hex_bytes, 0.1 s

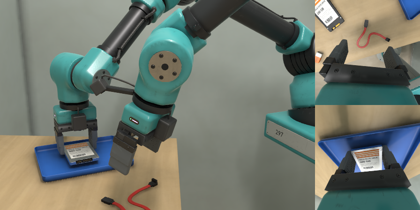R -198 382 862, -1 100 2, 91 -1 42, 69. L -36 289 621, -28 95 16, 49 0 87, 94. Camera 407, 0 30 95, 100 -1 0

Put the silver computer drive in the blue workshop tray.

80280081F8008008005E87FF7FF800800800800012
